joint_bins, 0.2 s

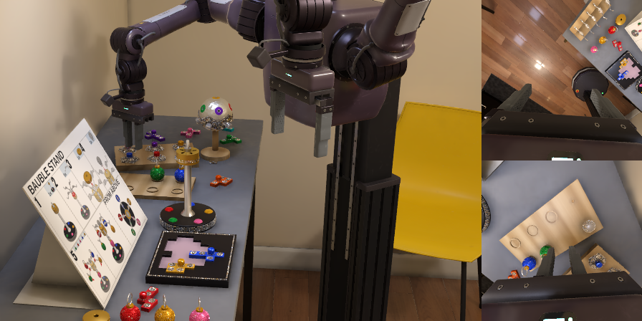R joints 104 98 -118 114 -77 -7 -98, 322 -451 120, 0 1 -100, 41 -91 -1, 26. L joints -11 143 7 86 -84 52 97, 433 462 456, 0 0 -100, 0 -100 0, 110. Torso joints 783. Base. Camera 1148 1446 899, -49 -79 -37, -86 52 2

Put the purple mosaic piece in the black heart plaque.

109 149 145 112 131 130 115 59 128 128 128 128 128 128 129 255 129 128 128 128
